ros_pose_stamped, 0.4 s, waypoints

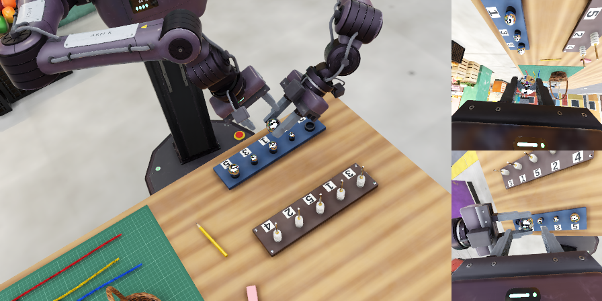R 495 104 218, 0 44 -90, 1 -90 -44, 56. L 496 129 168, 0 -79 -61, 100 0 0, 34. Camera 1107 -106 951, -60 11 -79, 37 92 -15
right_pose: {position: {x: 0.4953, y: 0.1037, z: 0.2176}, orientation: {x: -0.974, y: -0.003, z: 0.001, w: 0.226}}
right_gripper: {position: 0.0562}
left_pose: {position: {x: 0.4958, y: 0.1288, z: 0.1676}, orientation: {x: 0.634, y: 0.636, z: -0.312, w: 0.311}}
left_gripper: {position: 0.0341}

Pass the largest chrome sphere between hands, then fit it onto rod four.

right_pose: {position: {x: 0.4963, y: 0.1282, z: 0.1677}, orientation: {x: -0.974, y: -0.003, z: 0.001, w: 0.226}}
left_pose: {position: {x: 0.4962, y: 0.1287, z: 0.1680}, orientation: {x: 0.634, y: 0.636, z: -0.312, w: 0.311}}
left_gripper: {position: 0.0245}
